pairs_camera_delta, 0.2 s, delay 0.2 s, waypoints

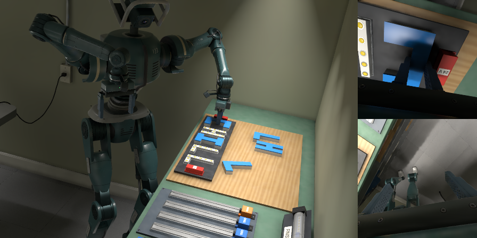R -228 -25 1637, -12 90 42, -82 14 -55, 110. L 203 9 2278, -12 90 41, 27 -37 89, 28. Base. Camera 977, 12 -90 -42

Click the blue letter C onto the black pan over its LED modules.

R: position x=+1 y=+0 z=+0 rotation rx=+0.0 ry=+0.0 rz=+0.1 | L: position x=-2 y=+12 z=+8 rotation rx=+1.7 ry=+0.4 rz=-0.4 grip=-10 | base forward=+0 left=-1 turn_left=+0.0
